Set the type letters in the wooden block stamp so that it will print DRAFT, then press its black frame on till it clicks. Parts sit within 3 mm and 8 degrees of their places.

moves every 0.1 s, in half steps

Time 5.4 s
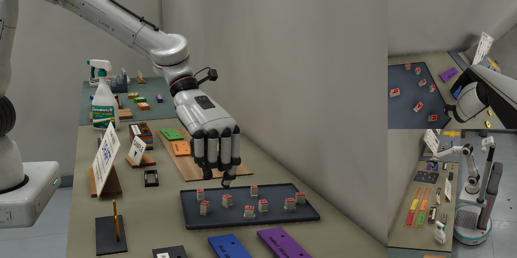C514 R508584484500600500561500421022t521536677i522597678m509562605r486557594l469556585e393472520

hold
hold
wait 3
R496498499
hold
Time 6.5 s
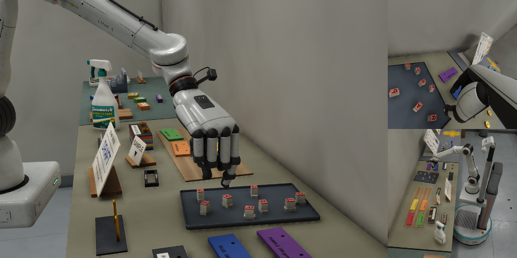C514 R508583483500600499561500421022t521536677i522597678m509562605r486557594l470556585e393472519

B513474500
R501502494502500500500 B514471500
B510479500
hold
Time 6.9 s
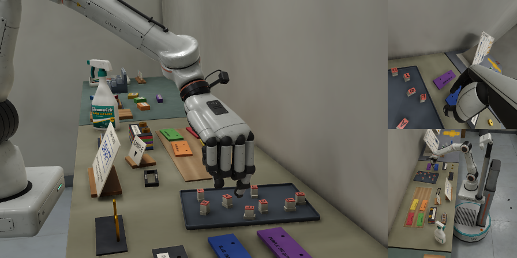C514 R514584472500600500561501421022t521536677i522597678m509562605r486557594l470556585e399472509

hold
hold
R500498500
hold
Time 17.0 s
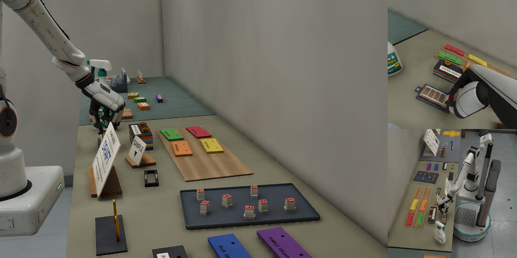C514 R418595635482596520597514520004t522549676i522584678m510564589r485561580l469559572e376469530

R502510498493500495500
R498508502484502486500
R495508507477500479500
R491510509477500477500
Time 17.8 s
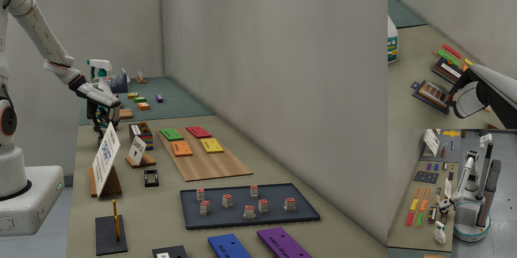C514 R417598636500600500598500518004t522548677i522583677m510564589r485561580l469559572e375472543

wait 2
R501502496t501510497i501492498
R501500496t500503499i500497499
R501500496t500499500i500501500
Rt500499500
Rt500498500i500502500
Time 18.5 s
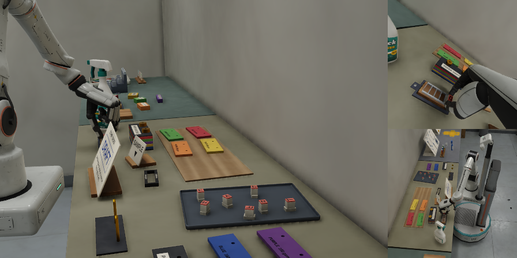C514 R417598636500600500598500518007t521546677i522585678m510564589r485561580l469559572e375472542

R500498498t500498500i499502500
R500488498t500494500i499506500m500499502r500499502l500499502
R503476496t500490500i499511500m500500503r501496505
R510462485500508500500m499498510r500497509l501497507
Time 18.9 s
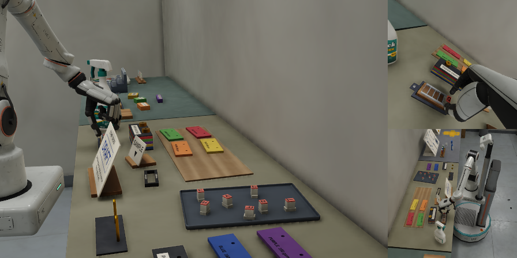C514 R417596636500600500598500518016t521540677i522592678m510563591r486559582l468558574e375472541

R520454470500516500500m499499506r500499506l501499504
R537454448500528500500m499499509r500500504l501498507
R552458430498538500500m500500507r500500503l501499506
R559460423498544500500m500500507r500500503l501499505
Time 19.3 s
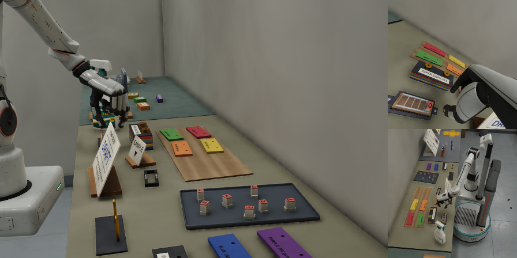C514 R427585624500600501600500494023t521535677i521598678m509561603r486557590l470555583e375470533

R559460421498546500500r500500503
R559462421498546500500r500500503
R559462421498544500500
R559464419498544500500
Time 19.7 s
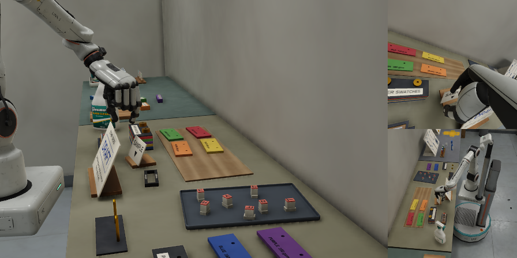C514 R440577607499600501592501461023t521535677i521598678m509561605r486557593l470555584e376468527

R561466417498542500500
R561476417496540499500
R564482416496538497500
R564488414496534497500
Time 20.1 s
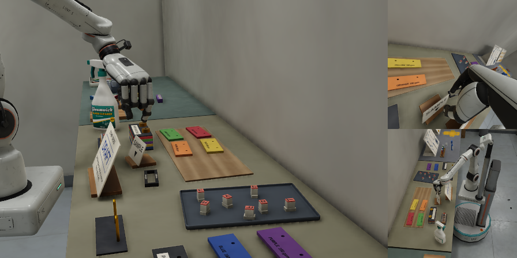C514 R453572589499600501577501436023t521535677i521598678m509561605r486557594l470555584e377468523

R564494412496532497500
R562498411498530498500
R558500411498528500500
R555500408496528499500
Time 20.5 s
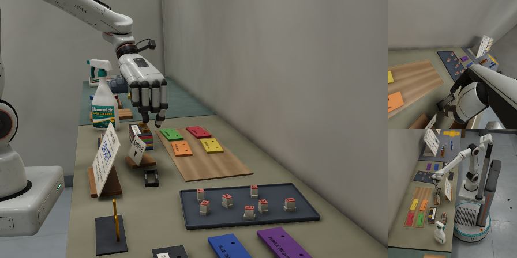C514 R467571570499600501561502421023t521535677i521598678m509561605r486557594l470555584e378468521

R553500404496530497500
R547500403498530498500
R543502403498530498500
R543508401496532497500
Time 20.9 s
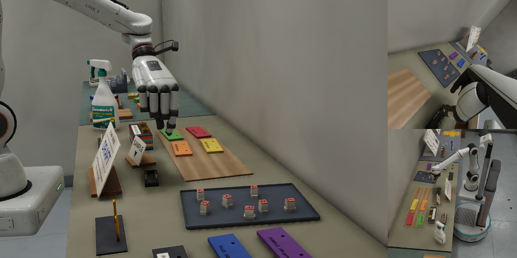C514 R477572549499600502541502409023t521535677i521598678m509561605r486557594l470555584e381468520

R542514401496534499500
R541522403496536499500
R541528405496540497500
R539536406496542497500
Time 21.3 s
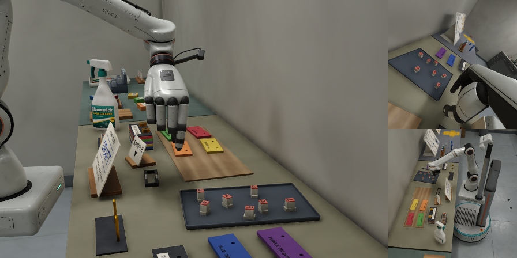C514 R486577529500600501514501401023t521535677i521598678m509561605r486557594l470555584e389469521

R539542406498544500500
R538544410498544500500
R538544408498544500500
R536544410498544498500
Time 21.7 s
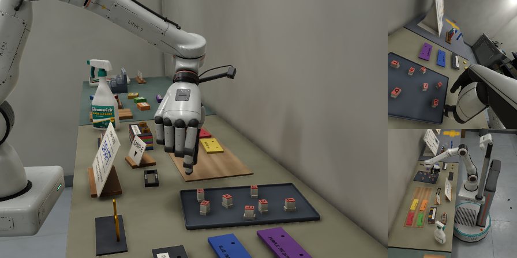C514 R495586509499600501480501402023t521535677i521598678m509561605r486557594l470555584e405474521

R534542414496542497500
R530536427496536499500
R524532441498528500500
R513526465498516498500
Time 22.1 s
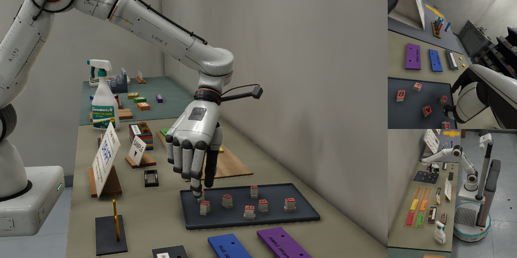C514 R501595495499600500456500410023t521535677i521598678m509561605r486557594l470555584e419482518

R504520484498506498500
R499510496
hold
hold
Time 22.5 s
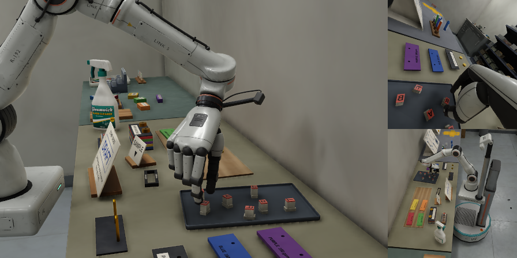C514 R501597494500600500455500411023t521535677i521598678m509561605r486557594l470555584e421483517

R498498500500500500500
R498500500t500503500i500498500
R498506500t500505500i500496500
R498512502t500505500
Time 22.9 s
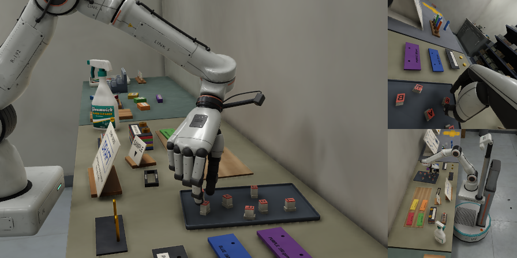C514 R501598494500600500455500411018t521539677i522596678m509561605r486557594l470555584e422483517

R496520501i500496500
R496524499t500502499
R498520500t501507498i501493498m500501497r500500497l500501498
R498516500t500501500i500499500m500501501r500500501l500500501
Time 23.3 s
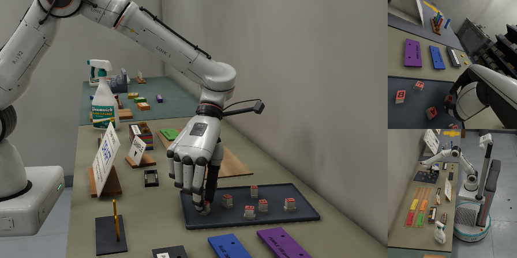C514 R501603494500600500455500411010t522544675i522590677m509562603r486557592l470556583e424484517

Rt500503499i500496499m500500499r500500499l500500499
R498500500t500507498i500493498m500500496r500500496l501501496
Rt499497501i499501501m500500501r500500501l501500501
Rt500498501i500502501r500500502l501500502
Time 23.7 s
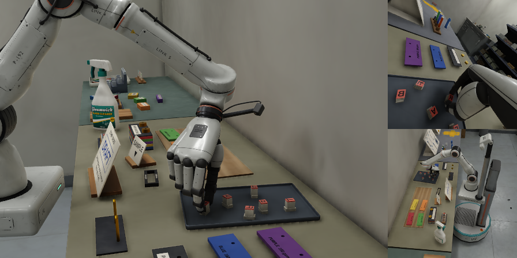C514 R501603494500600500455500411006t522547675i522588677m509562602r486557591l470556582e424485518

Rt500502500i500497500m500500499r500501499l500500499
Rt500497501i499502500m500500501r500500501l500500501
hold
R496498499
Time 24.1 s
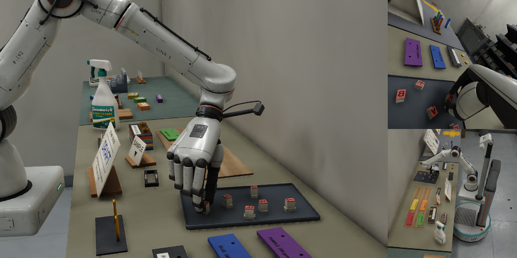C514 R501603494500600500455500411013t521542677i521591678m509562605r486557594l470556584e424485518

Rt500498500
hold
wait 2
Rt500505500i500496500
R496500497
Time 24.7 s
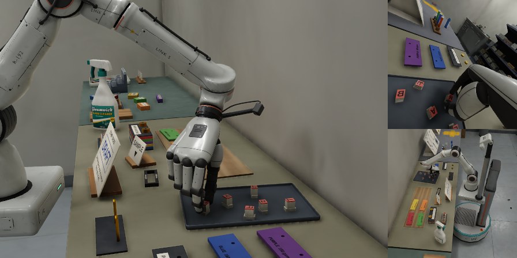C514 R501603494500600500455500411011t521543677i522590678m509562605r486557594l470556585e424485518

Rt500505500i500496500
R498498498t500504500i500496500
Rt500504500i500496500
Rt500500499i500499500
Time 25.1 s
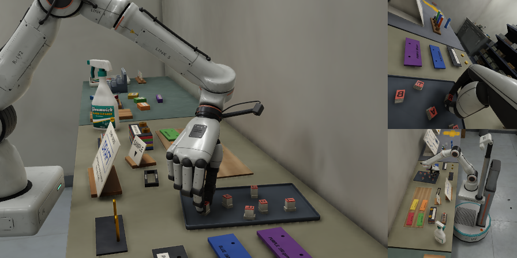C514 R501603494500600500455500411005t521548677i522586678m509562605r486557594l470556585e424485517

Rt501505498i501495498m500500499r500500498l500500499
R498498500t501510497i502490497m500500495r500500496l501500496
R498488500t501513497i502488497r500500496
R498474500500498500500m500500495r500500496l501501496
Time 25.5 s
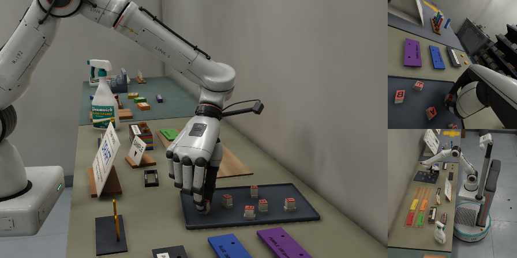C514 R501602494500600500455500410003t522549676i523585678m509562600r486557590l470556581e423484517

R493456505500496500500i502488496m500500496r500500496l501501496
R487444519500490500500m500500496r500500496
R474444545500478500500m500500496r500501496l500501497
R460452569500464500500t501512496i501489496m500500496r500501496l500501497
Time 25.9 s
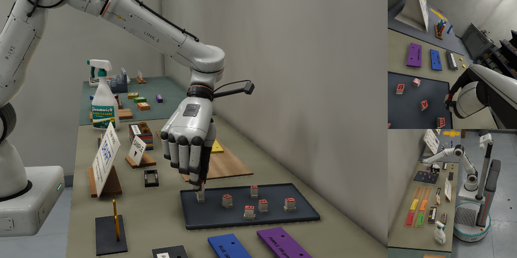C514 R497591501500600500467500406003t522549676i523584678m509562595r486558585l470557576e415479519

R453456580500458500500m500500496r499501496l500501497
R450454584500456500500m500500496r499501497l500501497
R451456582500456500500
R450456584502456500500m500501497r500502498l500501498
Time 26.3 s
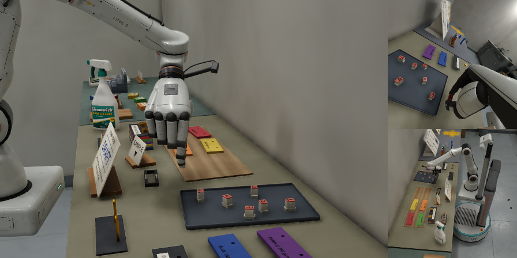C514 R486581519501600499501499400003t522549676i522585677m510562591r486558581l469559573e396471521

R450458584502458502500
R450460584502458502500
R448466586502460502500m500501500r499502499
R448474590502464500500
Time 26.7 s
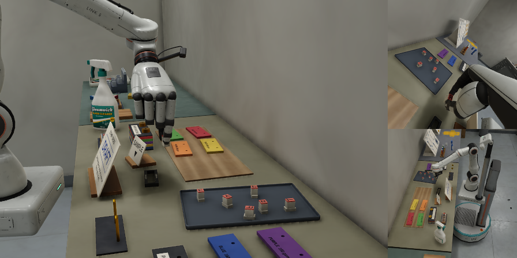C514 R475573538501600499532499405003t522549676i522585677m510564589r486561579l469559572e381468519

R449484592502466500500
R448490590504468503500
R447496592504470503500
R447498592504472503500
